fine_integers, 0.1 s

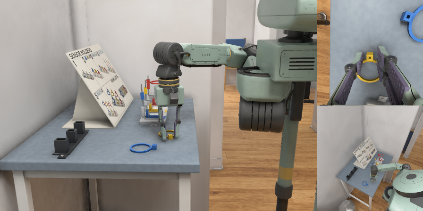R 471 -133 24, -1 0 -100, 98 22 -1, 27. Base. Camera 420 823 369, 8 -96 -26, -100 -8 -2
47107,-13300,2353,-19575,-24531,94,2729,0,0,0

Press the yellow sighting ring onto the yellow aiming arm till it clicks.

47108,-13306,2358,-19578,-24531,96,32,-2,-3,0
